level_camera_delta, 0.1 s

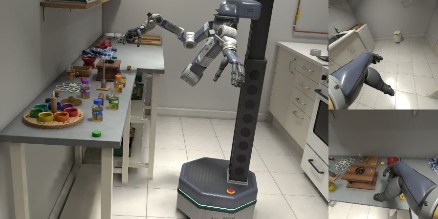R -179 366 2179, -15 77 -62, -98 -6 17, 51, tips 15 0 124, 15 87 125, 6 44 74, -10 40 66, -22 39 60. L 275 361 1408, -29 91 -30, -51 12 85, 96, tips 15 12 123, 21 -106 124, 4 -106 125, -13 -107 122, -28 -104 102. Base. Camera 546, 2 34 94, 100 -7 0

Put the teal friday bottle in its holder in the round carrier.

R461527525493506499486t500513500i500494500m500500500r500500501l500500500 L500500500500500500500
